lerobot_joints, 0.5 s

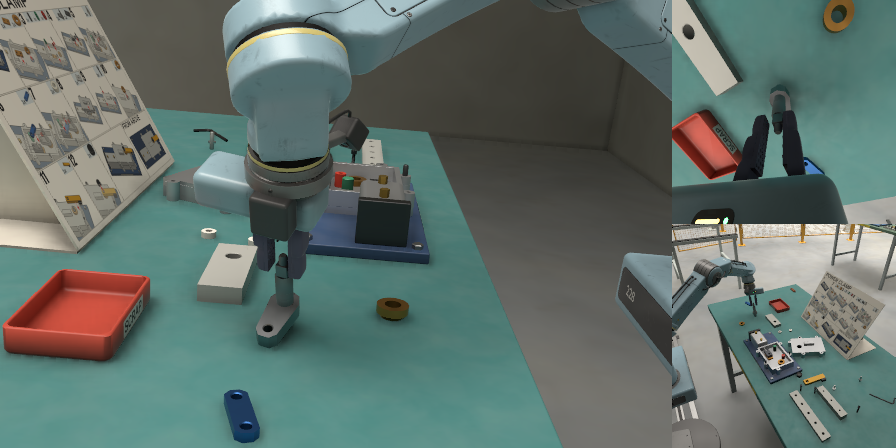R joints -25 56 16 60 -59 98 -59, 615 285 76, -4 -35 -93, -96 28 -6, 17. Torso joints 505. Base. Camera 571 902 317, 1 -95 -31, -100 -4 8
{"j1.pos": -24.7, "j2.pos": 55.9, "j3.pos": 16.5, "j4.pos": 60.0, "j5.pos": -59.1, "j6.pos": 98.2, "j7.pos": -58.7, "grip.pos": 24, "t1.pos": 504.9, "forward.pos": 0.0, "left.pos": 0.0, "turn_left.pos": 0.0}

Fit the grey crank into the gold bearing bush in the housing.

{"j1.pos": -24.7, "j2.pos": 55.9, "j3.pos": 16.5, "j4.pos": 60.0, "j5.pos": -59.1, "j6.pos": 98.2, "j7.pos": -58.7, "grip.pos": 1, "t1.pos": 504.9, "forward.pos": 0.0, "left.pos": 0.2, "turn_left.pos": 0.0}
